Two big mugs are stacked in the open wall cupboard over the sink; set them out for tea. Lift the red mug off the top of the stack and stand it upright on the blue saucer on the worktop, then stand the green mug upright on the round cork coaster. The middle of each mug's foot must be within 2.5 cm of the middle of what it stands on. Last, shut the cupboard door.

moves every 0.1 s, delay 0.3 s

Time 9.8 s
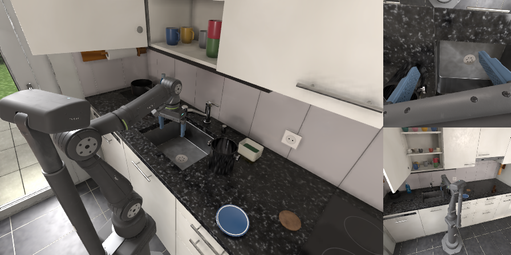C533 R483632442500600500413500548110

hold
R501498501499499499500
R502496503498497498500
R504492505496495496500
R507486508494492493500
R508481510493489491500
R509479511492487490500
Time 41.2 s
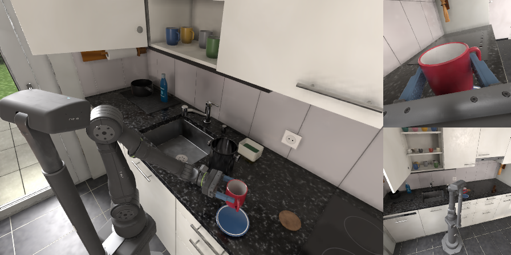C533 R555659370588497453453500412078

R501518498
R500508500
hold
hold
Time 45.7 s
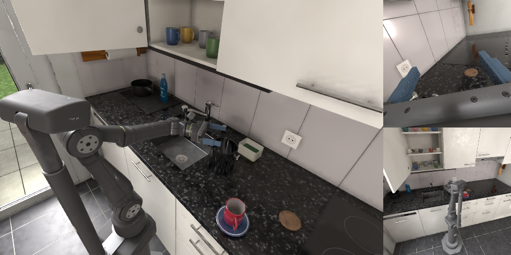C533 R540616421595497470470498405110

R483462538500491502500
R482463535500491502500
R480462534500490502500
R479462532500489502500
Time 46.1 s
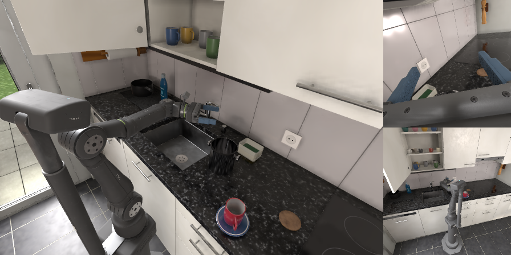C533 R533599440598501481481498402110

R477461530500489502500
R476461529500488502500
R475460529500487503500
R475460529501488503500
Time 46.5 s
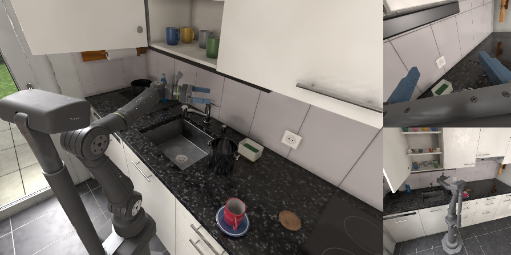C533 R523582454600504496496497400110

R477461531501489503500
R479461534500489503500
R483462535500490503500
R485464537500492503500
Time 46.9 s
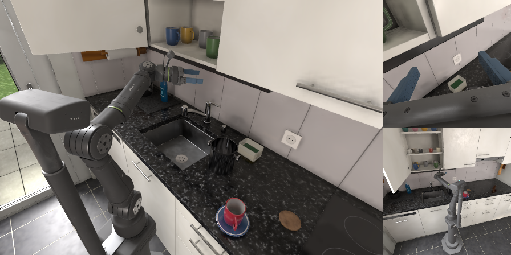C533 R513567465599509512512498401110

R488464539500492503500
R491466541500492503500
R497469540500492503500
R501477535500493503500
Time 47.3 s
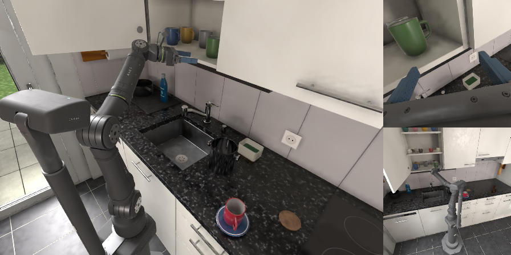C533 R505550480596514526526499403110

R505484525500494503500
R505492514
R504497505500498500500
hold
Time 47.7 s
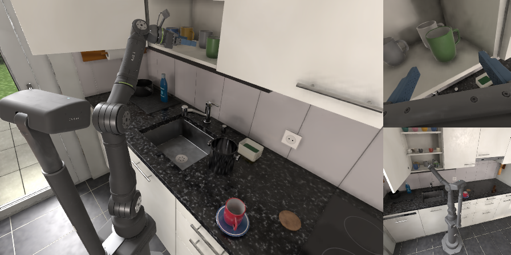C533 R502536498591520537538500407110

hold
hold
R505502501500501500500
R512504504
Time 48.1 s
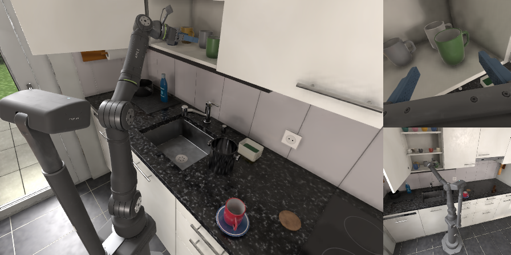C533 R503535500589521539540500409110

R522507508500501500500
R530508509500501500500
R536511511500502500500
R536511512
